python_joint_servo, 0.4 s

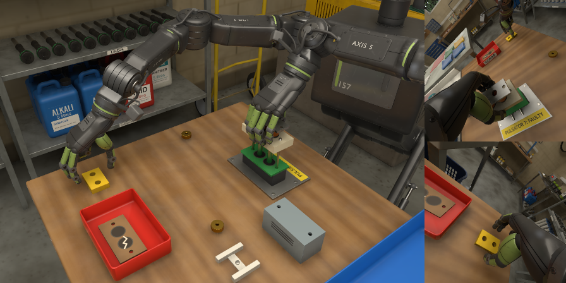R joints 100 41 -105 58 -102 56 -141, 684 -363 838, 1 1 -100, 96 -27 0, 64, tips 15 8 124, 24 86 125, 7 86 125, -10 40 66, -22 39 59. L joints 115 8 -92 107 78 -81 87, 401 -90 923, -2 1 -100, -96 27 2, 50, tips 16 -12 125, 21 -78 125, 4 -78 125, -12 -78 121, -28 -74 109. Torso joints 249. Base. Camera 1013 278 1416, -61 -52 -60, -65 76 0
right.servo_j([1.740, 0.712, -1.828, 1.014, -1.774, 0.974, -2.455])
right.gripper.move(0.064)
right.move_thumb(0.015, 0.008, 0.124)
right.move_index(0.024, 0.086, 0.125)
right.move_middle(0.007, 0.086, 0.125)
right.move_ring(-0.010, 0.040, 0.066)
right.move_little(-0.022, 0.039, 0.059)
left.servo_j([2.000, 0.142, -1.600, 1.872, 1.362, -1.414, 1.512])
left.gripper.move(0.050)
left.move_thumb(0.016, -0.012, 0.125)
left.move_index(0.021, -0.078, 0.125)
left.move_middle(0.004, -0.078, 0.125)
left.move_ring(-0.012, -0.078, 0.121)
left.move_little(-0.028, -0.074, 0.109)
torso.move(0.249)
base.move(0.000, 0.000, 0.000)

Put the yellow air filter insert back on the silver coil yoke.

right.servo_j([1.740, 0.712, -1.828, 1.015, -1.774, 0.974, -2.455])
right.gripper.move(0.063)
right.move_ring(-0.010, 0.041, 0.066)
right.move_little(-0.021, 0.039, 0.059)
left.servo_j([1.981, 0.145, -1.616, 1.893, 1.329, -1.402, 1.536])
left.gripper.move(0.035)
left.move_thumb(0.016, -0.043, 0.118)
left.move_index(0.022, -0.062, 0.122)
left.move_middle(0.004, -0.068, 0.123)
left.move_ring(-0.012, -0.074, 0.121)
